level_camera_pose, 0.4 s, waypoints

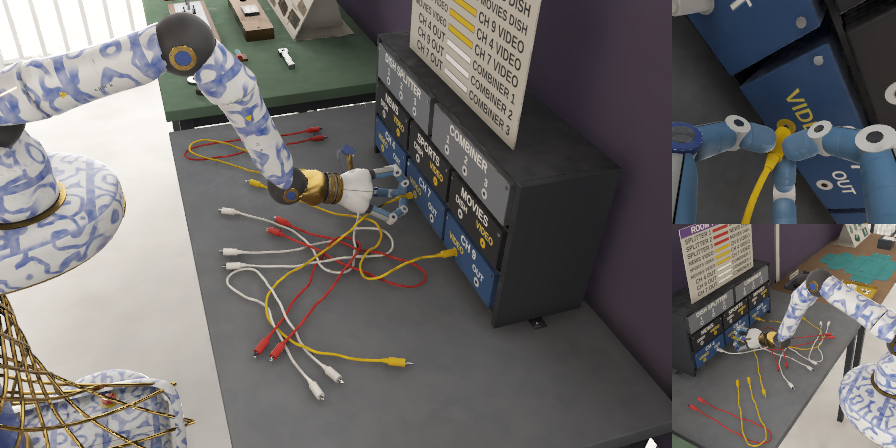R 135 757 1093, 92 28 27, 38 -49 -78, 10, tips 0 -15 132, 7 4 128, -14 8 132. Base. Camera 1628, 0 60 80, 100 1 0
R534689523592528527538451422010t500500500i500500500m500500500 B500500500

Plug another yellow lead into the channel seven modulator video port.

R531690522592528527538451422012t500500499i505503502m501499499
